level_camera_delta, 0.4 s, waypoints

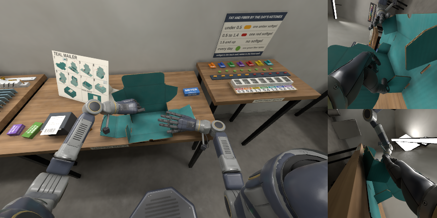R 39 575 375, -68 51 53, -71 -63 -31, 28, tips 55 104 74, 27 140 101, 4 154 102, -17 145 97, -40 123 85. L -156 547 440, 16 81 57, -98 20 -2, 28, tips 16 -17 106, 16 -77 107, 6 -43 75, -10 -40 66, -22 -39 59. Base. Head -9 50. Camera 622, 0 77 64, 100 0 0

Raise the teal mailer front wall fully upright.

R497510519475501497499t499500500i500503496m500499500 L499510503499501498503t504503500i499500500m500500500r500500500l500500500 B500500500
